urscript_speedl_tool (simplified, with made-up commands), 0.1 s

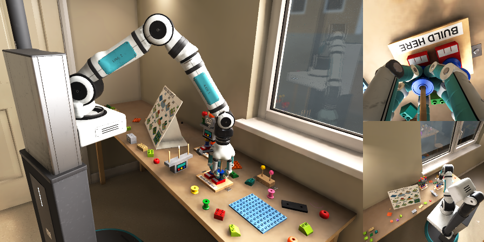R 172 572 889, 0 100 0, 62 0 79, 16, tips 0 -16 146, 14 -4 147, 9 12 147, -10 14 147, -17 -5 147. Base. Camera 619, 0 35 94, 100 -1 0

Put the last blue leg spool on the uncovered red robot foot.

speedl(in_tool([0.003, 0.002, 0.004, 0.00, 0.00, 0.00]), a=5)
rq_move(227)
set_thumb([0.000, -0.009, 0.002])
set_index([0.000, 0.000, 0.000])
set_middle([0.000, 0.000, 0.000])
set_ring([-0.015, 0.006, 0.001])
set_little([0.000, 0.000, 0.000])
set_base([0.000, 0.000, 0.00])
